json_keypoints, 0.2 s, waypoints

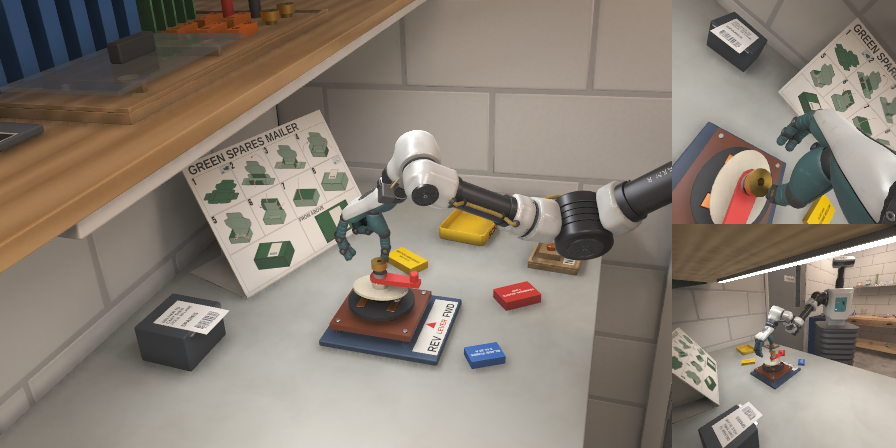R 536 -515 997, 0 1 -100, 78 -63 -1, 51, tips 11 9 125, 24 75 125, 6 76 125, -10 40 66, -22 39 60. Base. Camera 805 565 1620, -18 -88 -45, -97 24 -8
{"arm": {"points": [536.6, -515.3, 1117.2, 508.5, -492.3, 997.4, 564.1, -537.0, 997.0], "thumb": [11.4, 9.2, 124.6], "index": [23.5, 75.4, 125.4], "middle": [6.2, 75.6, 125.3], "ring": [-9.5, 40.1, 66.1], "little": [-21.7, 38.6, 59.7]}, "base": [0.0, 0.0, 0.000]}

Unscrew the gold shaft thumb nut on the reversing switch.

{"arm": {"points": [548.1, -511.4, 1118.1, 529.2, -488.5, 998.1, 567.0, -534.7, 998.1], "thumb": [13.4, 21.2, 123.6], "middle": [6.1, 75.5, 125.3], "ring": [-9.5, 40.2, 66.2], "little": [-21.6, 38.6, 59.7]}}
